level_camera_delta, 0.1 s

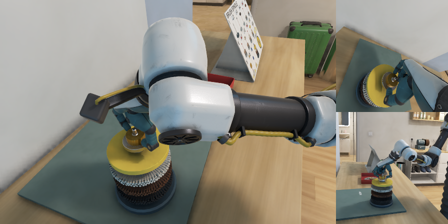R -81 301 300, 1 100 0, -68 0 73, 27, tips 17 17 107, 16 76 108, 6 43 73, -10 40 63, -22 40 57. Base. Camera 1250, -4 62 78, 100 6 0

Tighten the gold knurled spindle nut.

R499500500499449501499t500500500i500500500m500500502r500500502l500500501 B500500500
